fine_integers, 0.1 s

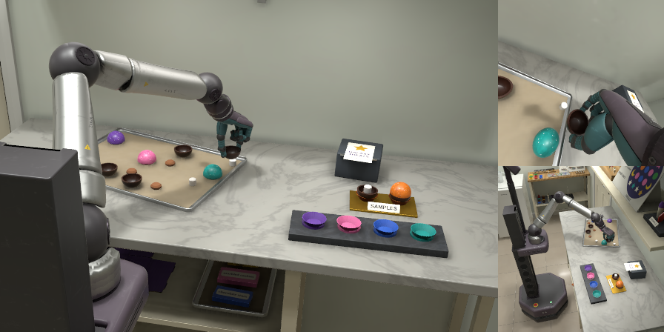R 668 -173 81, 0 0 -100, 86 -52 0, 29, tips 15 16 124, 15 77 125, 6 44 65, -9 41 57, -21 40 52. Base. Camera -783 -416 763, 89 12 -45, 15 -99 4
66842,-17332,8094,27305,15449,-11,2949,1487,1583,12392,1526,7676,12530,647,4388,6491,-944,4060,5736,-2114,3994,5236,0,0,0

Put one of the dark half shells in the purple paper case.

61982,-22263,9036,27439,15210,-28,1463,1530,2850,12212,1638,6415,12347,647,4488,6291,-1044,4160,5636,-2114,4094,5136,1,-2,4
